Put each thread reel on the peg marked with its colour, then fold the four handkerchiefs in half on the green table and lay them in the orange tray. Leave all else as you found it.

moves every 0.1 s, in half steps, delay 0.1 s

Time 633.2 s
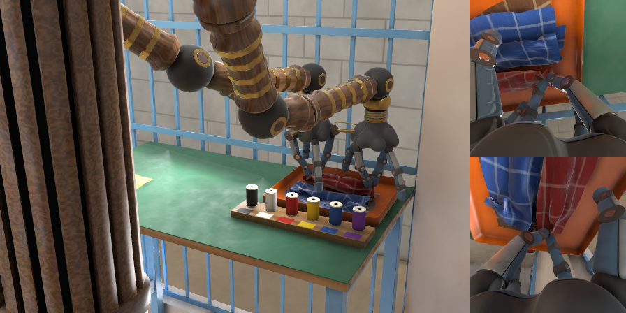C520 R594649604502600505588496547000t500489682i615500677m500507683r385500677e513581532 L555649625503600506400504497000t500508681i616500677m501489681r385500677e472560555

R498484499 L498484499
R498488499 L496488499
L496492499
hold
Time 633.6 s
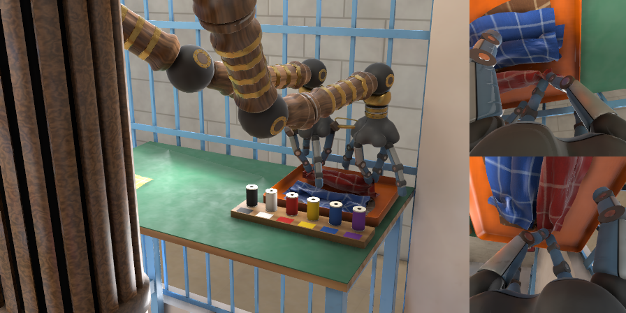C520 R594647603502600504588496547000t500489682i615500677m500507683r385500677e513581532 L555647625503600506400504497000t500508681i616500677m501489681r385500677e473560554

hold
R498490501501500498500 L496492499
R498484501503500497500 L496484501501498498500e505494496
R498478501505500496500 L498478501505496496500
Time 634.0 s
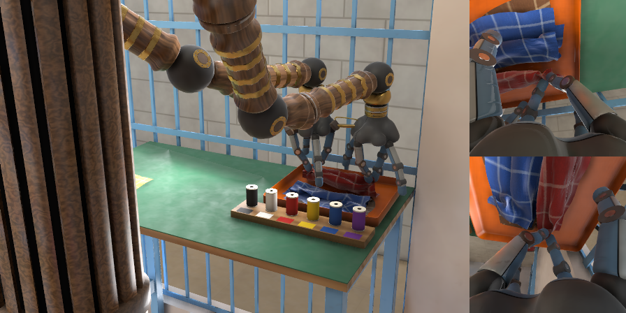C520 R594646604503600506588495547000t500489682i615500677m500507683r385500677e512582532 L555646626504600507400504496000t500508681i616500677m501489681r385500677e473560553

R498470501507500496500 L500472500507496496500
R498462501509500494500 L499464504507496494500
R498460501509500494500 L499460504509496494500
R501458502511500495500 L500458506511494493500
